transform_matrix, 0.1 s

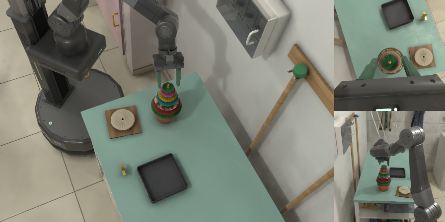R 614 -131 258, 26 -38 -89, -82 -57 0, 62. Base. Camera 887 -887 1454, -17 47 -87, 91 42 5
matrix: 0.506 -0.824 0.255 0.614 -0.733 -0.567 -0.376 -0.131 0.454 0.003 -0.891 0.258; gripper: 0.062
base: 0.000 0.000 0.000

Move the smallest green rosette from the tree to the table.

matrix: 0.507 -0.823 0.256 0.613 -0.733 -0.567 -0.376 -0.131 0.455 0.003 -0.891 0.242
